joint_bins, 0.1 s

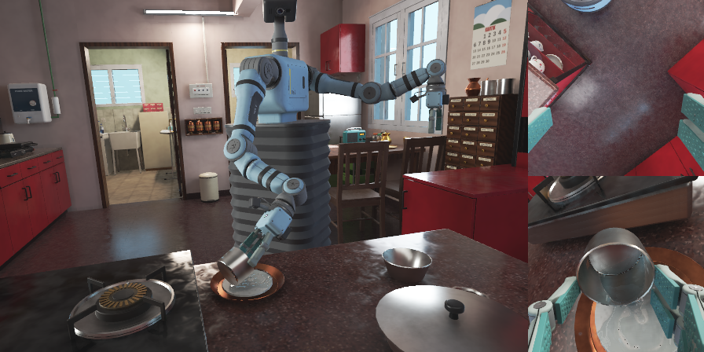R joints -1 31 69 -25 -80 -44, 239 -606 66, -17 -81 -56, -79 45 -42, 74. L joints 69 0 46 0 -115 0, 552 212 307, 0 0 -100, 0 100 0, 120. Torso joints 466. Camera 677 -1218 421, -52 83 -20, 85 52 -4

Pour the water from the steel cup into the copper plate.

131 122 118 110 132 132 132 128 128 128 128 128 128 255 128
